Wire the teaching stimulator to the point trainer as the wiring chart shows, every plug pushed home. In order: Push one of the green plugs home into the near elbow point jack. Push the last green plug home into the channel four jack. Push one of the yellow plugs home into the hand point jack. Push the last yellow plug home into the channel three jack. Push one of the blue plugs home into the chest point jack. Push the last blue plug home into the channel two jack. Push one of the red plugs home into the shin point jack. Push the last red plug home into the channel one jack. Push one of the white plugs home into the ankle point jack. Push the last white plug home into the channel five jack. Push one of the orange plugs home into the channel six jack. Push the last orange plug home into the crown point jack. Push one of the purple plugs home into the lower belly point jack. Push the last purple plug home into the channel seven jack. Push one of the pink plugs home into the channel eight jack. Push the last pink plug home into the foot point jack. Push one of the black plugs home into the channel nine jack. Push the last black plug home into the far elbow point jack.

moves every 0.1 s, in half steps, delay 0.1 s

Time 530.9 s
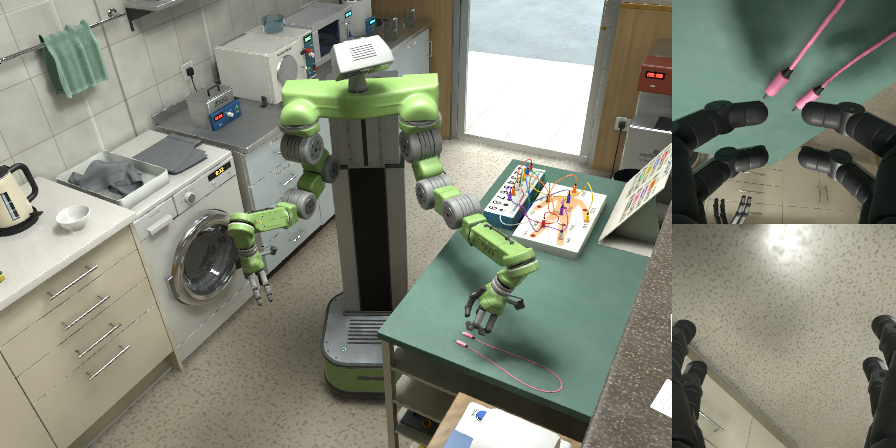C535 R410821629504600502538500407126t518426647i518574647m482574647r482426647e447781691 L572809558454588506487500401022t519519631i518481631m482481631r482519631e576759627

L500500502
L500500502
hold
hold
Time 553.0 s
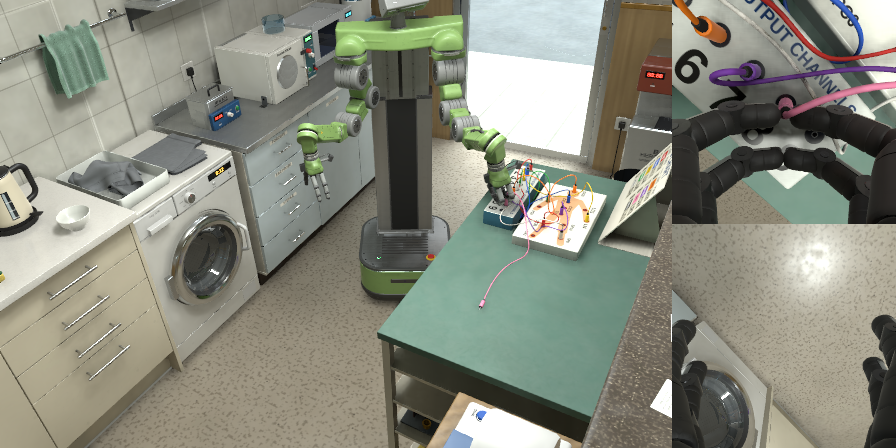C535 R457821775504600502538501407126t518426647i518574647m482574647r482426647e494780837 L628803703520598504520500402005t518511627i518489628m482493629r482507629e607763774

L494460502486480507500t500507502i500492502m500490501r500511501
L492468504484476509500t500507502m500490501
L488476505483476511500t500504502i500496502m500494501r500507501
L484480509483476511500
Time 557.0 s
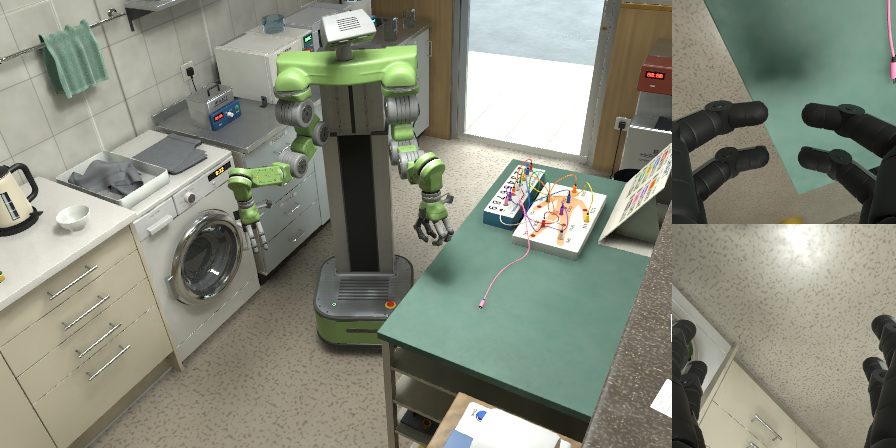C535 R401821699504600502537500407126t518426647i518574647m482574647r482426647e438780759 L556791632504598482559483421021t518519630i518481630m482482630r482519630e548764711

hold
hold
hold
hold
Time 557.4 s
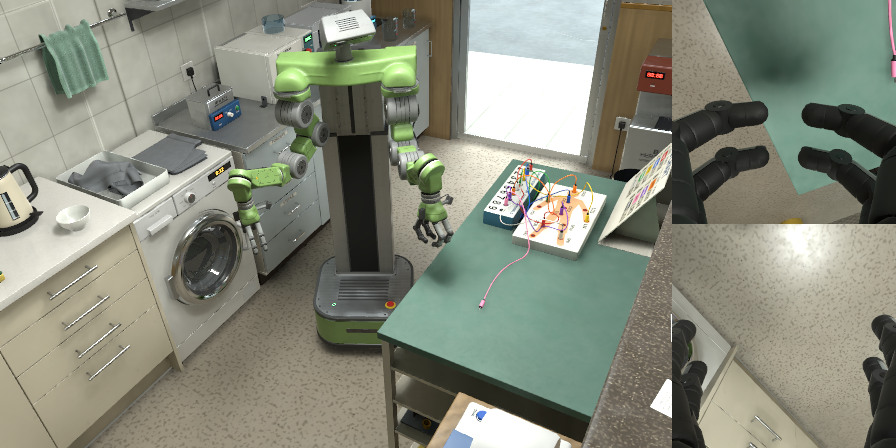C535 R400821698504600502537500407126t518426647i518574647m482574647r482426647e438780759 L556791631504598482559483421021t518519630i518481630m482482630r482519630e548764711

L502498498498498502500
L515498485494490508500
L530500467489482513500
L545508450487480517500
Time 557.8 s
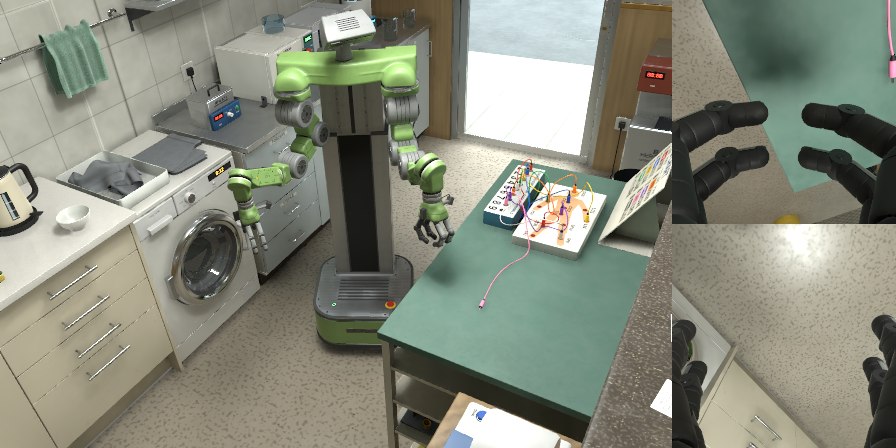C535 R400821698504600502537500407126t518426647i518574647m482574647r482426647e438780759 L558791628501598479563483425021t518519630i518481630m482482630r482519630e550764709

L557518441487482517500
L561526435489482515500
L559528435489484513500
L557530437489484513500
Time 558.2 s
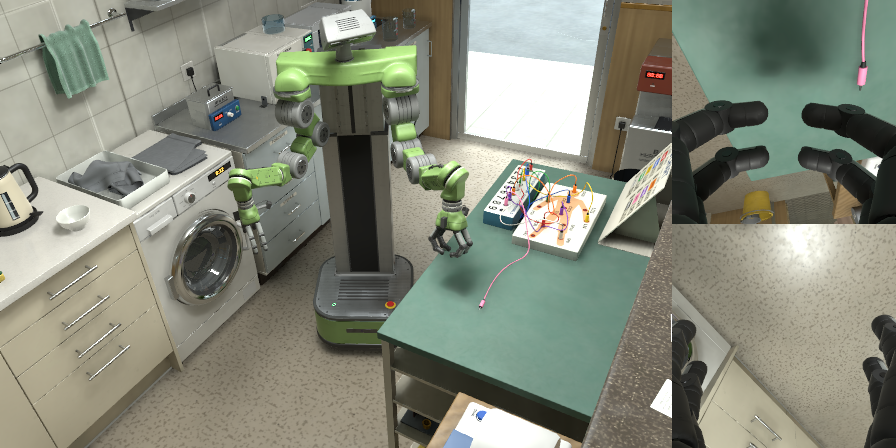C535 R400821698504600502537500407126t518426647i518574647m482574647r482426647e438780759 L569795614492596472575487435021t518519630i518481630m482482630r482519630e559764701

L557532437489484515500
L557534437489482515500
L555538441489482515500
L546540452487482517500
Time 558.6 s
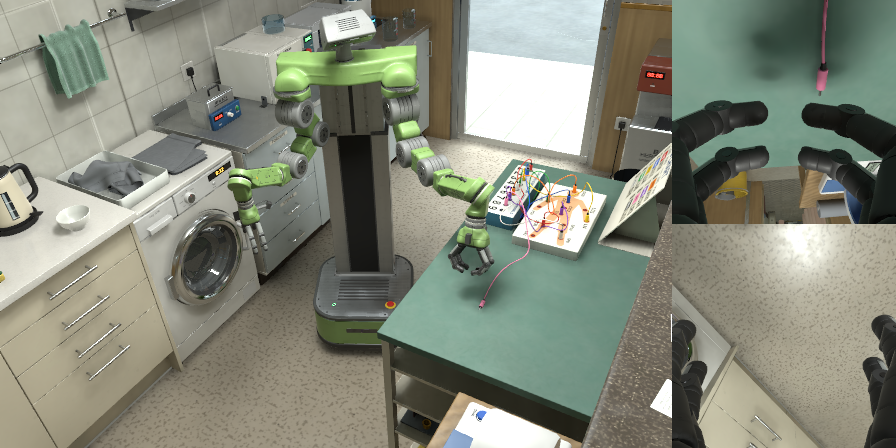C535 R400821698504600502537500407126t518426647i518574647m482574647r482426647e438780760 L581803600484593465584494445021t518519630i518481630m482482630r482519630e568760692

L536536466489482517500
L519522483491488512500
hold
L498500502498498500500
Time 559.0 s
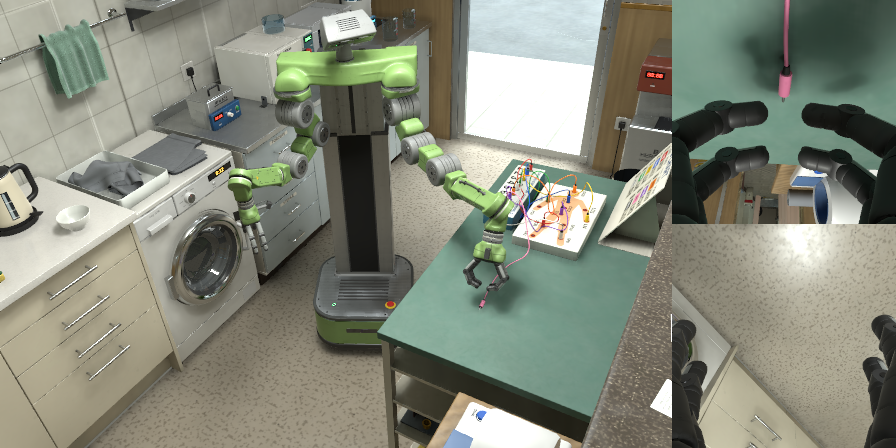C535 R401821698504600502537500407126t518426647i518574647m482574647r482426647e438780760 L588810593478588459589500454021t518519630i518481630m482482630r482519630e572759691

hold
hold
L500498502
hold
L496508498494502504500
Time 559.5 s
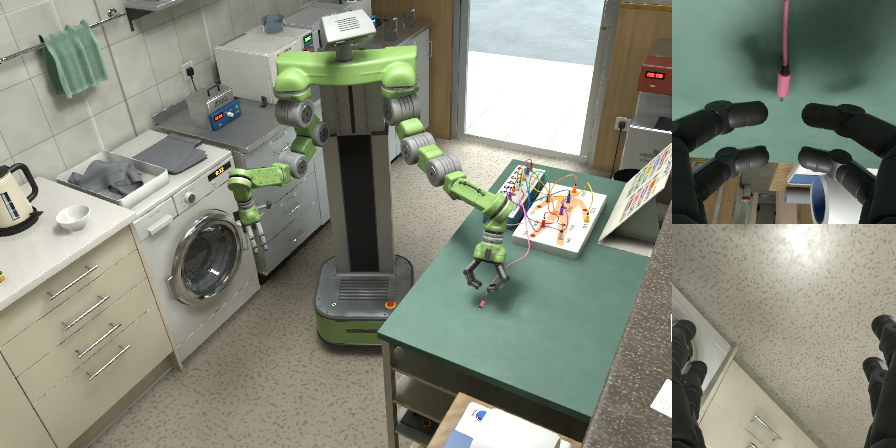C535 R401821698504600502537500407126t518426647i518574647m482574647r482426647e438780760 L588809593479588458589500455021t518519630i518481630m482482630r482519630e572759691

L491528490482504509500
L489540487475506513500
L492538492473506515500
L496536496475504513500
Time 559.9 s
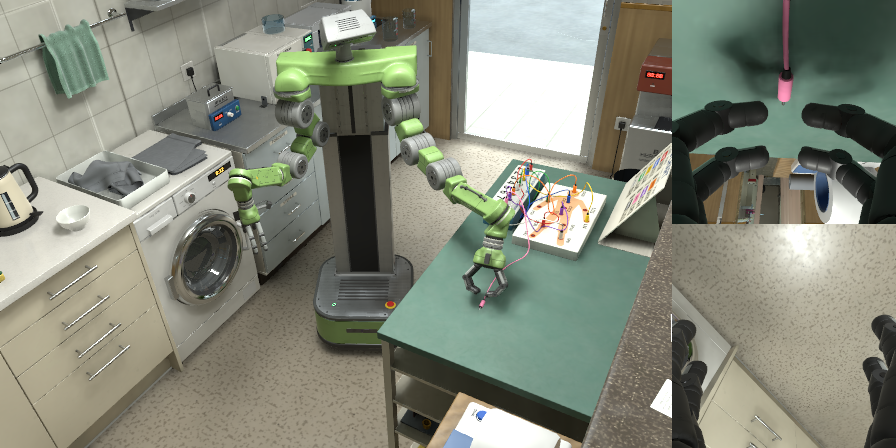C535 R401821698504600502537500407126t518426647i518574647m482574647r482426647e438780760 L586816590471580448587500452021t518519630i518481630m482482630r482519630e573768694

L498532500477504511500
L500520502482502509500
L500508504
hold
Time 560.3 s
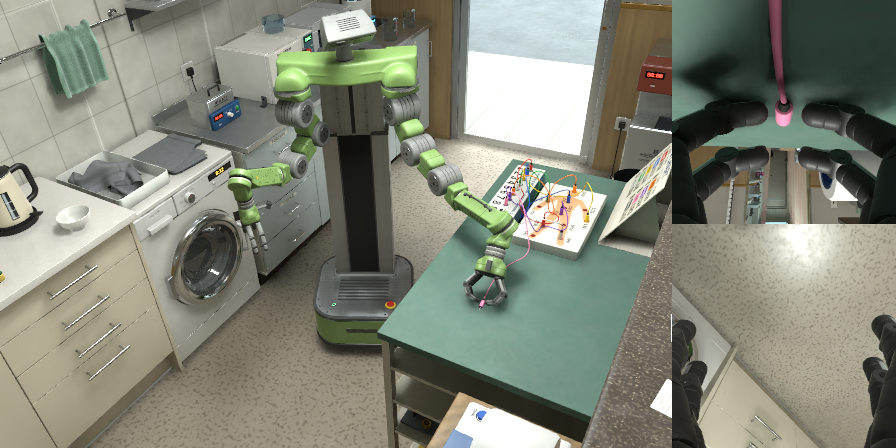C535 R401821698504600502537500407126t518426647i518574647m482574647r482426647e438780760 L585821589464570438586500450021t518519630i518481630m482482630r482519630e574774698

hold
Lt500497501i500502501m500502501r500498501
Lt500495501i500504501m500504501r500495501
Lm500505500r500495500
Lt500496500i500505501m500505500r500494500
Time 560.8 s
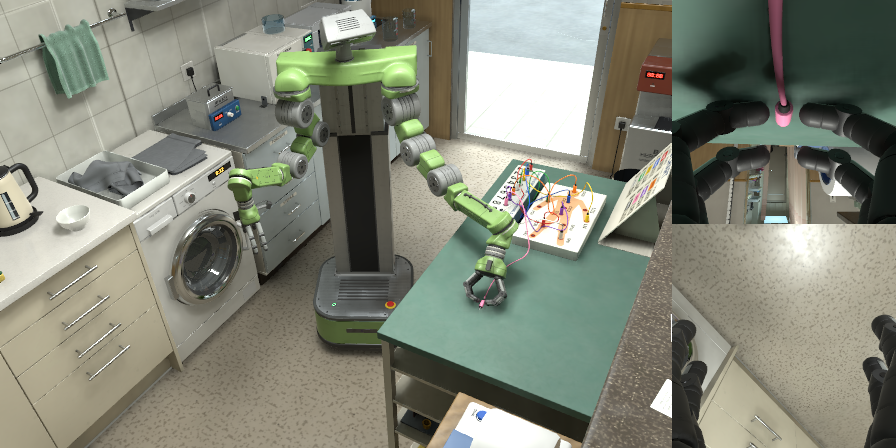C535 R400821698504600502537500407126t518426647i518574647m482574647r482426647e438780759 L585821589464569438586500450016t518515631i518484630m482484631r482516631e574774698

Lt500497500i500505500m500505500r500494500
Lt500497500i500505500m500505500r500495500
Lt500499500i500501500m500505500r500494500
Lt500502500m500505500r500494500
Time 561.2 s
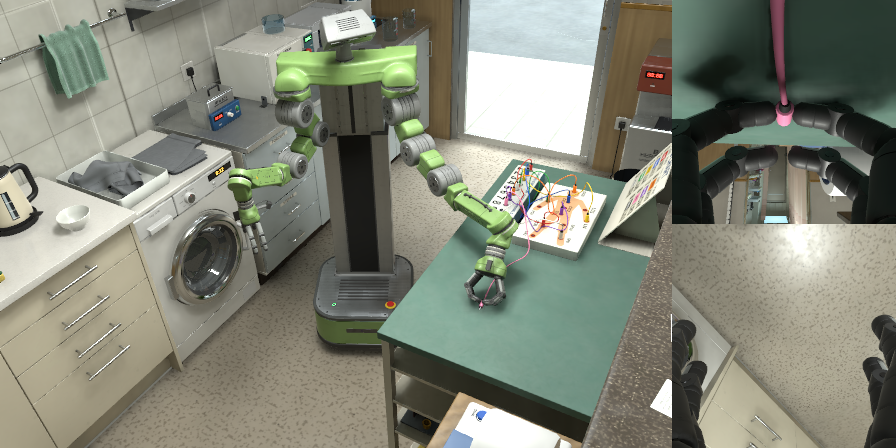C535 R400821698504600502537500407126t518426647i518574647m482574647r482426647e438780759 L585821589464569438586500450008t518512631i518488631m482490631r482510631e574774698

Li500499500m500505500
Lt500498498i500504498m500503497r500497497
Lt500493497i500510496m500508494r500492494
Lt500489494i500515491m500513490r500487490
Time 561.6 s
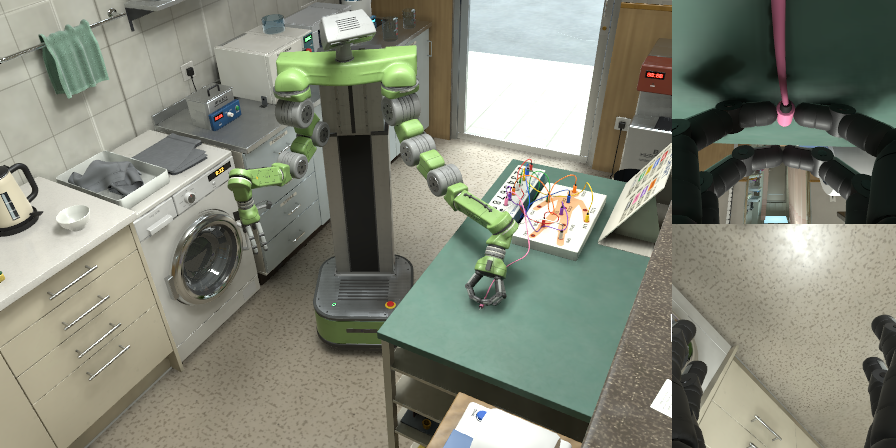C535 R400821698504600502537500407126t518426647i518574647m482574647r482426647e438780759 L585821589464569438586500450007t518512630i518489630m482493630r482506630e574774698

Li500515492r500487491
L498494502500502500500t500490494i500516491m500514491r500487491
L498484502m500513492
L498472502t501491496i500513493m500511494r500489494
